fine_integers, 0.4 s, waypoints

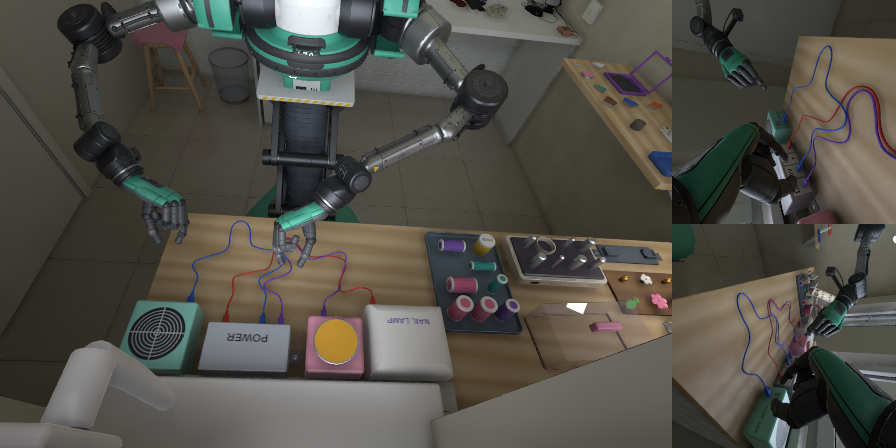R 540 -262 112, 66 6 -75, -9 100 -1, 13, tips 15 27 124, 15 67 125, 6 43 73, -10 40 66, -21 39 58. L 579 -1 111, 66 -5 -75, 7 100 0, 13, tips 15 -27 124, 15 -66 125, 7 -43 74, -10 -40 64, -22 -39 59. Base. Camera 934 36 730, -59 7 -80, 0 100 9
54016,-26228,11175,-1168,24215,358,1254,1515,2743,12410,1526,6660,12546,586,4335,7342,-1011,4017,6585,-2125,3917,5820,57902,-144,11135,793,24221,-364,1255,1495,-2715,12421,1477,-6627,12548,672,-4312,7393,-1001,-4012,6443,-2176,-3925,5900,0,0,0

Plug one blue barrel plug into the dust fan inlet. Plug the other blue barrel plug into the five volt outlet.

51881,-28229,12229,-1188,24258,402,1295,1500,2758,12408,1459,6576,12556,568,4351,7372,-1021,4020,6588,-2076,3925,5870,55817,1801,12147,772,24261,-309,1244,1494,-2725,12421,1459,-6591,12543,666,-4325,7422,-1005,-4017,6526,-2171,-3928,5898,19,-11,1
